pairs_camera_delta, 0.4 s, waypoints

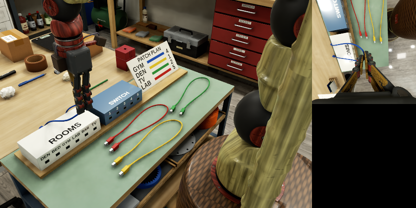R -203 2 746, -1 79 61, 70 44 -56, 4. Base. Camera 670, 0 -80 -60

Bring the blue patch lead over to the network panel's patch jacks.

position x=+32 y=+80 z=+28 rotation rx=-0.2 ry=+0.0 rz=+0.0 grip=-4 | base forward=+0 left=+0 turn_left=+0.0
